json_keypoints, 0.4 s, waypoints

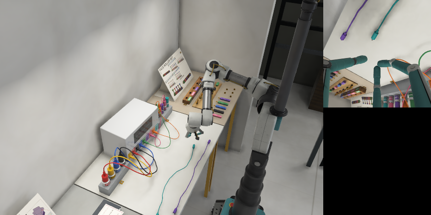R 448 -32 989, 20 -46 -86, 96 25 9, 17, tips 0 -31 199, 7 3 200, -5 3 199. Base. Camera -20 1347 2341, 35 -71 -62, -90 -44 0
{"arm": {"points": [423.4, 23.8, 1092.3, 430.1, -36.6, 987.2, 465.6, -27.3, 990.5], "thumb": [0.0, -30.8, 199.4], "index": [6.7, 3.5, 200.0], "middle": [-5.4, 2.9, 199.5]}, "base": [0.0, 0.0, 0.000]}

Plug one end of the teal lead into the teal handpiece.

{"arm": {"points": [415.3, 25.5, 1024.0, 420.7, -34.9, 918.9, 456.0, -26.2, 922.1], "index": [6.0, 3.2, 199.8], "middle": [-5.0, 3.1, 199.3]}, "base": [0.0, 0.2, 0.000]}
